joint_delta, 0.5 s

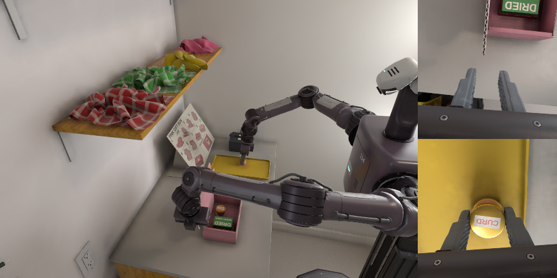R joints 97 58 -120 75 -58 6 108, 561 -428 34, 16 1 -99, 3 -100 0, 42. L joints 109 21 -129 54 -61 47 42, 649 186 176, 0 -31 -95, -100 -2 1, 28. Torso joints 759. Base. Camera 433 752 911, 22 -82 -53, -97 -23 -5

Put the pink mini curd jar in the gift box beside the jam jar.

R600500539575375499555495 L495499500497503499500500 T503 B500500500
